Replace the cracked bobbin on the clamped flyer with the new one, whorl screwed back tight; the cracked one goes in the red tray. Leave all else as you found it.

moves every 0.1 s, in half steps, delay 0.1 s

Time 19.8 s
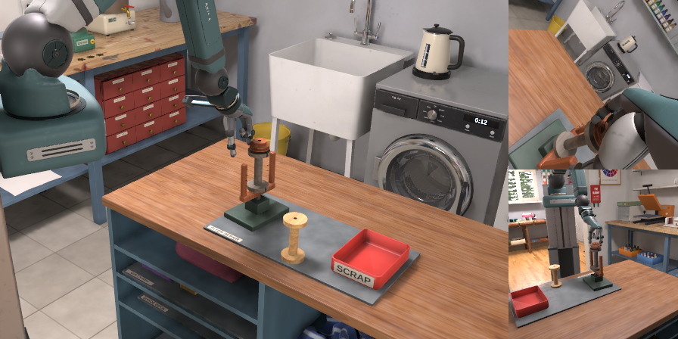C526 R494661605512599493552500586043t515507624i517586626m506543574e456525559

R519502456500510500500i498498500
R536500463500512500500
R549500476500512500500i498504499
R553500494500510500500i498507499
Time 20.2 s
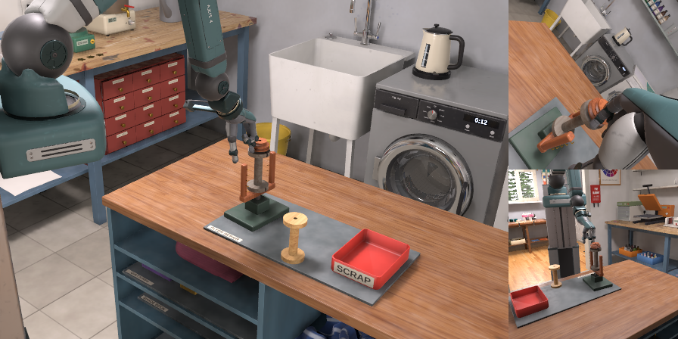C526 R499661597511599492558500582039t515507624i515578626m506543574e460525556

R550500513i499509499
R537500529i500509500
R520500538500496500500
R501500544500494500500i501503500
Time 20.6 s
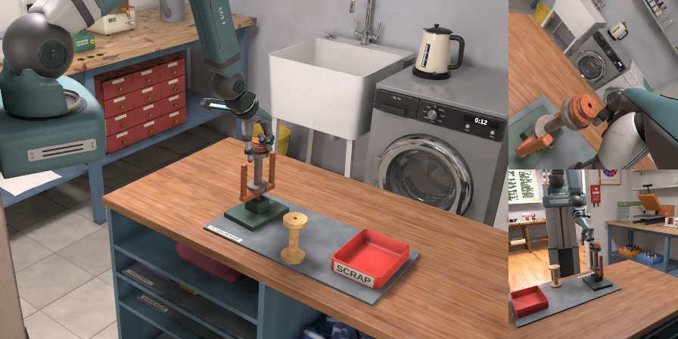C526 R507661602511599492559500581044t515507624i514589625m506543574e462528556

R484500546500490500500
R482500542497488496500i502498500
R494498536495484493500
R503496524493480487500i501497500
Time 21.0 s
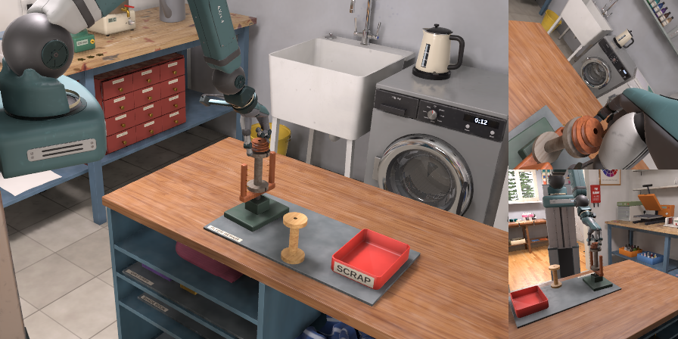C526 R505661611514599491551500586044t515507624i515589625m506543574e459530560

R502496513492476485500i500497500
R498496504492474482500
R495496502493474480500
R494496499493474478500
